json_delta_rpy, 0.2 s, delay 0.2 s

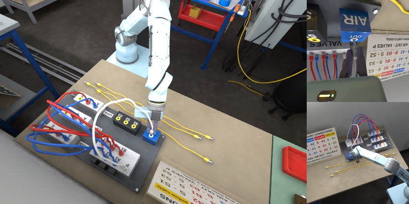R 578 438 96, 56 24 -79, -41 91 -1, 12. Camera 833 500 665, -54 -17 -82, -43 90 9

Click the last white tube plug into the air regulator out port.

{"arm": {"position": {"x": -0.6, "y": 0.7, "z": -9.1}, "grip": 0.10}}
